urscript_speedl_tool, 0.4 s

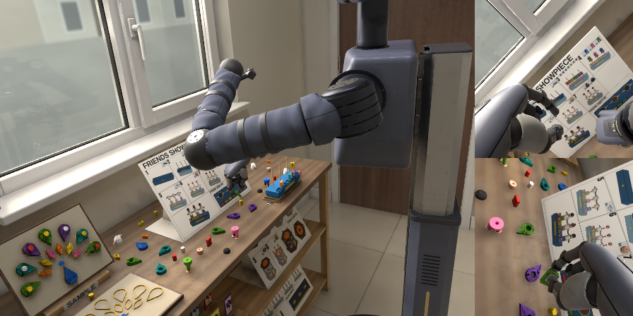R -49 599 1213, 12 98 15, -96 15 -23, 0, tips 18 54 118, 21 70 126, 6 36 72, -9 33 68, -20 34 62. L -99 355 1171, 0 100 0, 71 0 -71, 0, tips 16 -45 122, 21 -77 126, 5 -36 72, -9 -33 68, -19 -33 63. Base. Camera 1443, -4 36 93, 99 10 0

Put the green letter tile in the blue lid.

speedl(in_tool([-0.035, -0.254, 0.044, 0.07, -0.11, 1.25]), a=5) # right
rq_move(255) # right
set_thumb([0.000, 0.000, 0.000]) # right
set_index([0.000, 0.000, 0.000]) # right
set_middle([0.000, 0.000, 0.000]) # right
set_ring([0.000, 0.000, 0.000]) # right
set_little([0.000, 0.000, 0.000]) # right
speedl(in_tool([0.000, 0.000, 0.000, 0.00, 0.00, 0.00]), a=5) # left
rq_move(255) # left
set_thumb([0.000, 0.000, 0.000]) # left
set_index([0.000, 0.000, 0.000]) # left
set_middle([0.000, 0.000, 0.000]) # left
set_ring([0.000, 0.000, 0.000]) # left
set_little([0.000, 0.000, 0.000]) # left
set_base([0.000, 0.000, 0.000])
